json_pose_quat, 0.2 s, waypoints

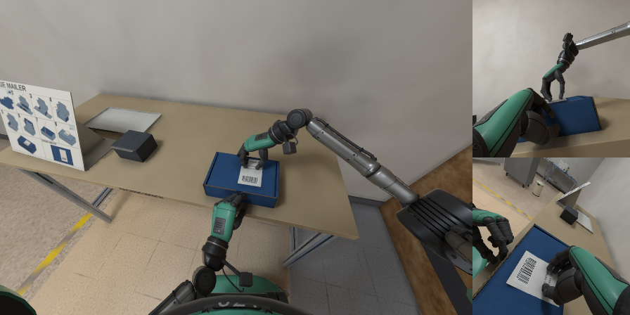R 479 -52 888, -7 3 -100, 25 97 1, 27, tips 15 27 124, 21 68 125, 4 70 125, -12 71 121, -28 73 110. L 361 -23 843, 70 -51 -50, -63 -11 -77, 5, tips 15 -32 124, 16 -60 125, 7 -43 74, -10 -40 66, -21 -39 60. Base. Head 0 42. Camera 128 1 1315, 67 1 -74, 1 -100 0
{"right": {"position": [0.479, -0.052, 0.888], "rotation": [0.039, -0.125, -0.991, -0.012], "gripper": 0.027, "thumb": [0.015, 0.027, 0.124], "index": [0.021, 0.068, 0.125], "middle": [0.004, 0.070, 0.125], "ring": [-0.012, 0.071, 0.121], "little": [-0.028, 0.073, 0.110]}, "left": {"position": [0.361, -0.023, 0.843], "rotation": [0.115, -0.563, 0.656, -0.489], "gripper": 0.005, "thumb": [0.015, -0.032, 0.124], "index": [0.016, -0.060, 0.125], "middle": [0.007, -0.043, 0.074], "ring": [-0.010, -0.040, 0.066], "little": [-0.021, -0.039, 0.060]}, "base": [0.000, 0.000, 0.000], "head": [0.007, 0.729]}

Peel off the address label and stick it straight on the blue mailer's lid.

{"right": {"position": [0.459, -0.050, 0.880], "rotation": [0.045, -0.126, -0.991, -0.005], "gripper": 0.031, "thumb": [0.015, 0.023, 0.124], "index": [0.021, 0.069, 0.125], "middle": [0.004, 0.069, 0.125], "little": [-0.027, 0.073, 0.110]}, "left": {"position": [0.362, -0.023, 0.843], "rotation": [0.115, -0.564, 0.657, -0.487], "gripper": 0.006, "index": [0.016, -0.062, 0.125], "ring": [-0.010, -0.041, 0.066]}, "base": [0.000, 0.000, 0.001], "head": [0.006, 0.729]}
